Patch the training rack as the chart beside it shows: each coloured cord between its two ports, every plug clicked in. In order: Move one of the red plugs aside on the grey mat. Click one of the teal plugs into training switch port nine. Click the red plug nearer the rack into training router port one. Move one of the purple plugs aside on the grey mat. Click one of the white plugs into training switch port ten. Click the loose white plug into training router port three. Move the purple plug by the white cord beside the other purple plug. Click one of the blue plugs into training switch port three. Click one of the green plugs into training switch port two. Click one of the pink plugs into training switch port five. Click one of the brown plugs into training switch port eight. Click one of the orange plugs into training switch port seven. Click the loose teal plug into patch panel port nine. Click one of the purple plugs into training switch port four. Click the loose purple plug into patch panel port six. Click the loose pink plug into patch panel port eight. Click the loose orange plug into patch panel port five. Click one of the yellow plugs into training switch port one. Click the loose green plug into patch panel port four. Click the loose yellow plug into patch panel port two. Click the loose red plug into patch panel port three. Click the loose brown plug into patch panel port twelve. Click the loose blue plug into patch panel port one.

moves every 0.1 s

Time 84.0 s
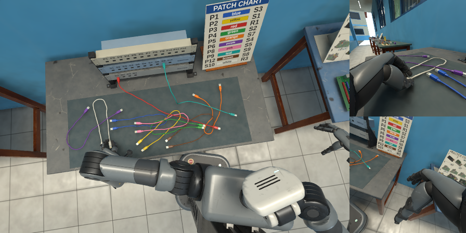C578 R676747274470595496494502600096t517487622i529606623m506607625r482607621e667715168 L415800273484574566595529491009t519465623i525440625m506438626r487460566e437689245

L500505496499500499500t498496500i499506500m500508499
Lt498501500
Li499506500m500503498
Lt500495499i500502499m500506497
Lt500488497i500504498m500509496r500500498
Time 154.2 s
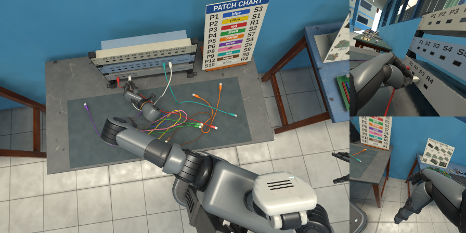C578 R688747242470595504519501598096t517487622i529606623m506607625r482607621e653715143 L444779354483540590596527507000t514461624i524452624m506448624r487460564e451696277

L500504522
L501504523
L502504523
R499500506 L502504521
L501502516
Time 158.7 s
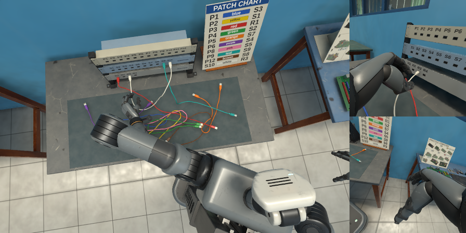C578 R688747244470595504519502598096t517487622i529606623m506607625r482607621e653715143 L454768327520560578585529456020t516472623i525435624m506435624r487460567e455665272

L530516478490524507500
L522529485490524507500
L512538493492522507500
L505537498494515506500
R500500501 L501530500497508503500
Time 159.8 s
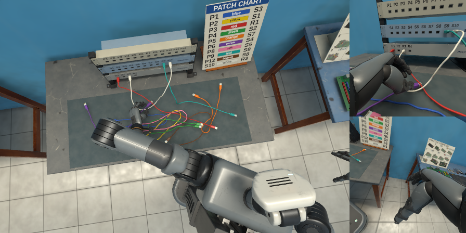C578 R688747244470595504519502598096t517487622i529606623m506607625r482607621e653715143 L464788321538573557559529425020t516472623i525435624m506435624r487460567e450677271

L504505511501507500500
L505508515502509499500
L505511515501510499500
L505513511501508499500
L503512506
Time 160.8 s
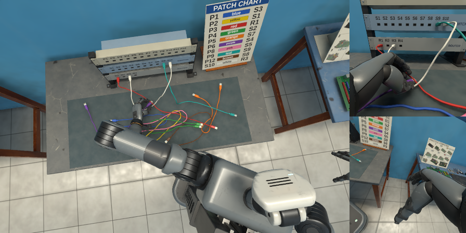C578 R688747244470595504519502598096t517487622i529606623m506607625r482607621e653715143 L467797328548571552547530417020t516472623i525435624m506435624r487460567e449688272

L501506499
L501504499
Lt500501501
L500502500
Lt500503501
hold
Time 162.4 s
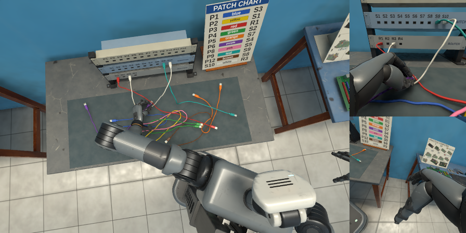C578 R688747243470595504519502598096t517487622i529606623m506607625r482607621e653715143 L467799327548571552547530417008t518466624i524445625m506439625r487460567e448690271

Li500505500
Li500505500
Lt499499499m500502499
Lt499492498i500504498m500505498r500500499
Lt500486496i500506497m500507497r500500497
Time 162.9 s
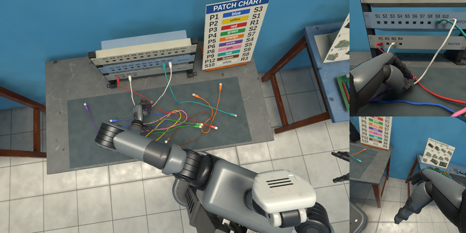C578 R688747243470595504519502598096t517487622i529606623m506607625r482607621e653715143 L467799327548571552546530417005t518466623i524449625m506441624r487460567e448690271

L500501502t501482494i499508496m500508496
L499499501r500500497
L496496497m500508497r500500497
L493494494r500500497
L490493490t500491497i500502499m500506497r500500497
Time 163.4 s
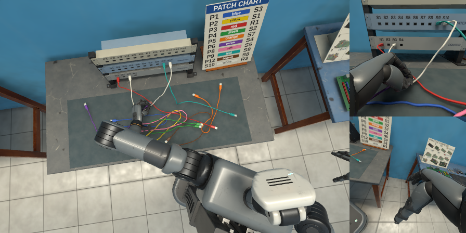C578 R688747244470595504519502598096t517487622i529606623m506607625r482607621e653715143 L466798326548571552547530417000t517463623i524453623m506440625r487460562e449688271

R500500500 L488491488m500507497r500500497
L488486489
L489483490r500499497
L493488494
R500500499 L499496498
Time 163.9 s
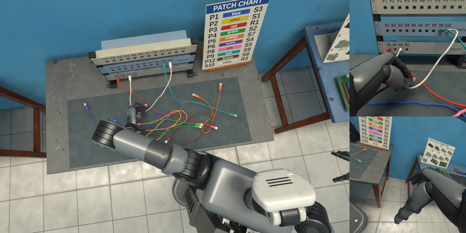C578 R688747244470595504519502598096t517487622i529606623m506607625r482607621e653715143 L460791321547571552547530417000t517463623i524452623m506440625r487459558e449681271

L501500500r500499499
hold
L500499500
L500493500
L500485500
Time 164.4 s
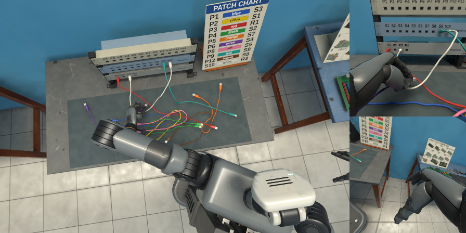C578 R688747244470595504519502598096t517487622i529606623m506607625r482607621e653715143 L460791321548571552547530417000t517463623i524452623m506440625r487458557e450680271

L499477499
L499471498
L499469497t501490497r500499500
L498470497t501488496i500503499m500508497
L499482498t501486495i500504498m500509496
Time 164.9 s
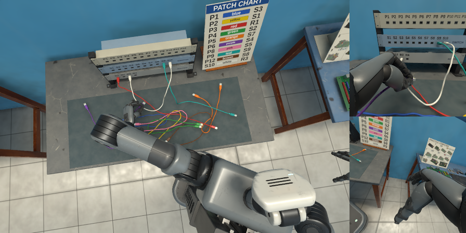C578 R688747244470595504519502598096t517487622i529606623m506607625r482607621e653715143 L460777320547571553547530417000t517463623i524452623m506440625r486457557e455666272

Li500505498m500510496
L499500500t501488496i500503498m500509496
Lt501491497i500502499m500508496
L500500500m500508497
hold
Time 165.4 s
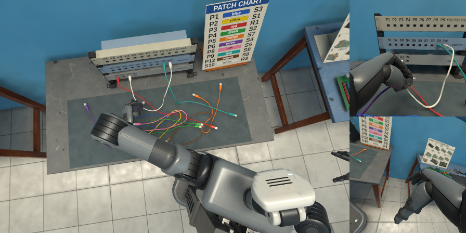C578 R688747244470595504519502598096t517487622i529606623m506607625r482607621e653715143 L459774320547571553547530417000t517463623i524452623m506440625r486457557e455664272

hold
L491501499500497499500
L479502497501494499500
L467503495502489499500
L458504494502486499500
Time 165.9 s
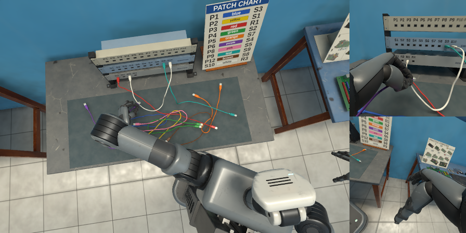C578 R688747244470595504519502598096t517487622i529606623m506607625r482607621e653715143 L453774319545570556552530421000t517463623i524452623m506439625r486457557e454666272

L453504494502484498500t501490497m500508496
L451504493502483498500t501488496i500503499m500509496
L451504493503483499500t502486496i500504499
L451504493503482499500t502486495i500505498m500510496
L452504494502482499500t502485495
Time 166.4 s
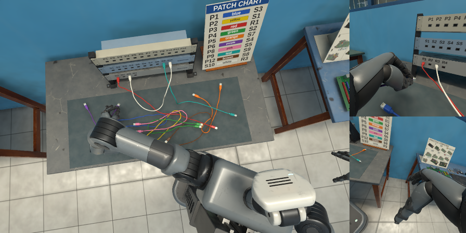C578 R688747244470595504519502598096t517487622i529606623m506607625r482607621e653715143 L424776315525565571576532444000t517462623i524453623m506439625r486457557e451673271

L451504494502483499500m500511495
L452504493503483500500
L452504493503482500500
L451504494503482500500
L452504495502482500500
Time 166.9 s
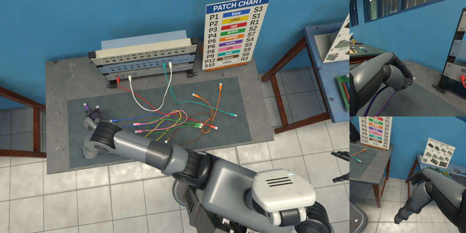C578 R688747244470595504519502598096t517487622i529606623m506607625r482607621e653715143 L397779312502562579590533472000t517462623i524452623m506439625r486457557e449680268

L451504495502482500500
L451504495503482500500
L452506494503482500500
L454509495502482501500
L458517496502483501500
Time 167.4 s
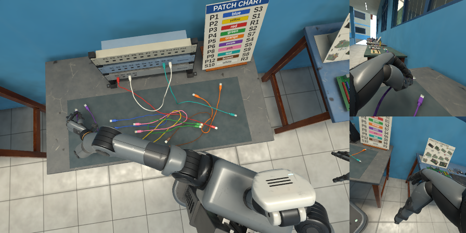C578 R688747244470595504519502598096t517487622i529606623m506607625r482607621e653715143 L370782309477558578594534503000t517462623i524452623m506440625r486457557e447690266

L465525497502484501500e500539496
L478528498502488501500
L491526500501493501500
L497519499
L500510499
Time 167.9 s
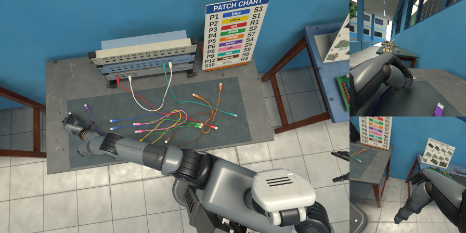C578 R688747244470595504519502598096t517487622i529606623m506607625r482607621e653715143 L359794308463556574592535519000t517462623i524452623m506440625r486457557e447708263

L500504500t501490497i500503499m500508497
hold
hold
hold
L500503500
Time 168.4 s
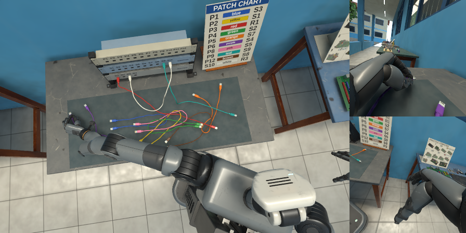C578 R688747244470595504519502598096t517487622i529606623m506607625r482607621e653715143 L359796308463556574591535520000t517463623i524453623m506439626r486457557e448709263

L500506500
L501507500
L501506500
L500504500
L500503499
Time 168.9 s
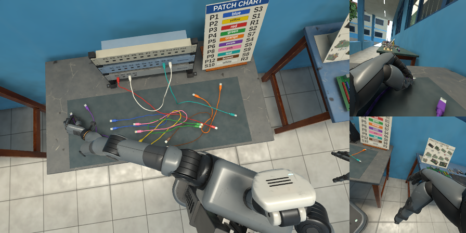C578 R688747244470595504519502598096t517487622i529606623m506607625r482607621e653715143 L359799308463556574591535520000t517463623i524453623m506439626r486457557e448713262

L500502499
hold
hold
L500502500
L500504500
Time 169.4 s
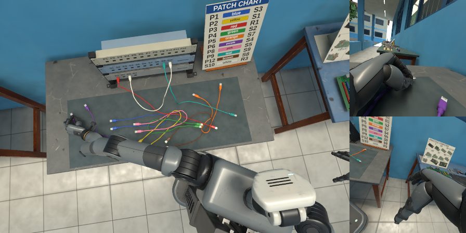C578 R688747244470595504519502598096t517487622i529606623m506607625r482607621e653715143 L359799308463556574591535520000t517463623i524453623m506439626r486457557e449714262

hold
L500501500
hold
hold
L500502500
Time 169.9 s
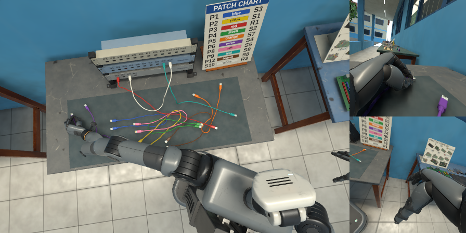C578 R688747244470595504519502598096t517487622i529606623m506607625r482607621e653715143 L359800308463556574591535520000t517463623i524453623m506439626r486457557e449715261

L500505500
hold
Lt501487496i500504499m500510496
Lt501486495
Lt502484494i500505498m500511495
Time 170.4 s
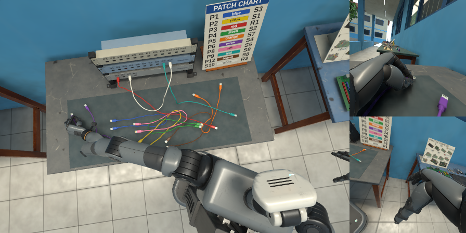C578 R688747243470595504519502598096t517487622i529606623m506607625r482607621e653715143 L359801308462555575591536520000t517462623i523453624m506439626r486457557e449716261

Lt501488496i500504499m500509497
Lt500496499i500501500m500503499
L500502500t500501500i500499500m500499500
Lt500501500i500497501m500499500
L500500500t500502500i500497500m500498500
Lt500503500i501494501m500498500
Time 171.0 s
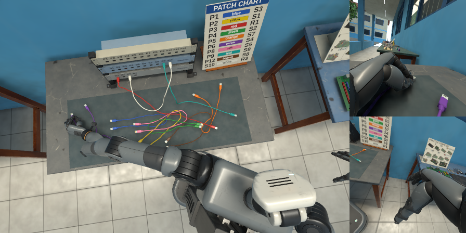C578 R688747243470595504519502598096t517487622i529606623m506607625r482607621e653715143 L359801307463555574591535520003t517464623i523453624m506437626r486457557e449716261

L499499501t500506500i501490500m500495499r500501501
Lt500510500i502480500m500495499r500501505
Lt500510500i502482499m500498499r500501505
Lt499509500i501490500m500502499r500501505
Li500498501r500501505
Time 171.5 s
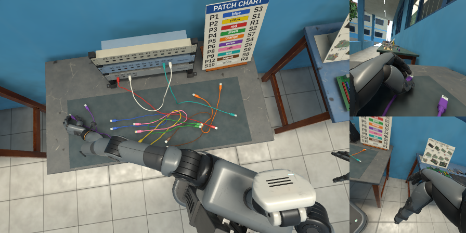C578 R688747244470595504519502598096t517487622i529606623m506607625r482607621e653715143 L359800308463556574591535520021t518472623i525435624m506433625r487458561e449715261

L501499500r500501504
L501491500t498505501r500501503
L500479500500498499500
L500462501499493499500t500498500
L504453501497486499500t501495500
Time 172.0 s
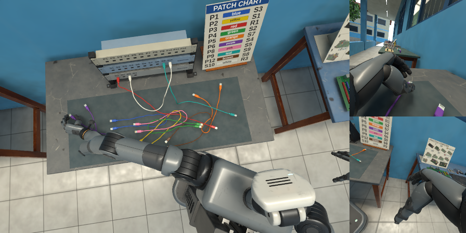C578 R688747244470595504519502598096t517487622i529606623m506607625r482607621e653715143 L359792308460556572591534524026t516477624i525435625m506435624r487460566e447703264

L518455502497481498500t501494500
L534465501497479497500
L546479500497478497500
L553491499497477496500
L555498499497477496500
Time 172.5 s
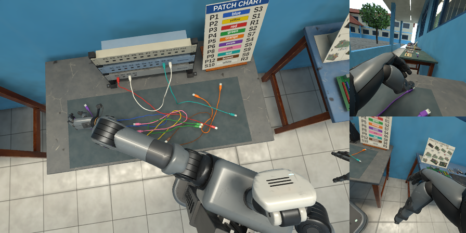C578 R688747243470595504519502598096t517487622i529606623m506607625r482607621e653715143 L377776307439563549577532555020t517471624i525435625m506435624r487460566e451675272

L555499500498477496500
L555500500498477496500
L556501499498477496500
L557502499498477495500
L555504500499477495500
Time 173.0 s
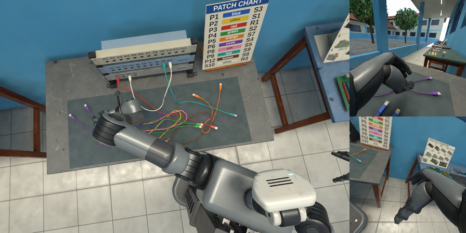C578 R688747244470595504519502598096t517487622i529606623m506607625r482607621e653715143 L407775306430569518551530581020t517471624i525435625m506435624r487460566e452674275

L551512500499477495500
L545521500499479496500
L529527501499485497500
L513528501500491498500
L504521500
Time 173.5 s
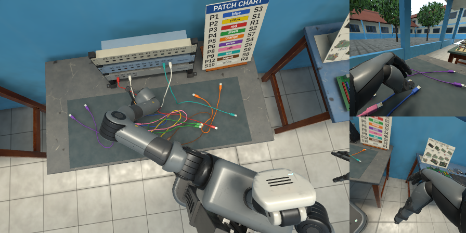C578 R688747244470595504519502598096t517487622i529606623m506607625r482607621e653715143 L426784305432573497527529592020t517471624i525435625m506435624r487460566e452689280

L501511500
L500504500
hold
hold
hold
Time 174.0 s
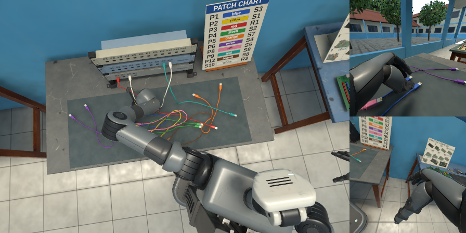C578 R688747244470595504519502598096t517487622i529606623m506607625r482607621e653715143 L427788305432573496525529592020t517471624i525435625m506435624r487460566e452692280

L494504501500499500500
L489509502500498500500
L486515502500497499500
L485519502500497499500e503516505
L489520502e504515505
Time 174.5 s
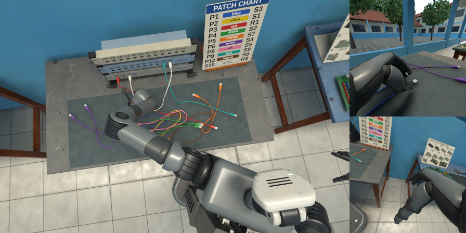C578 R688747244470595504519502598096t517487622i529606623m506607625r482607621e653715143 L421794306433574493521529593020t517471624i525435625m506435624r487460566e453697281

L495517502
L498511500
L500506500
L500503500
Lt499501500
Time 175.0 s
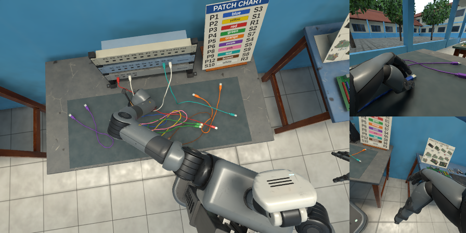C578 R688747243470595504519502598096t517487622i529606623m506607625r482607621e653715143 L420800307433574493521529593019t518470623i525435625m506435624r487460566e454702282

Lt498502500
hold
Lt498500500i500503500m500502500
L499502499t498498500i500505500m500504500
L499503499i500505500m500504500
Lt499497501i500505500m500505500
L498503499i500505500m500505500
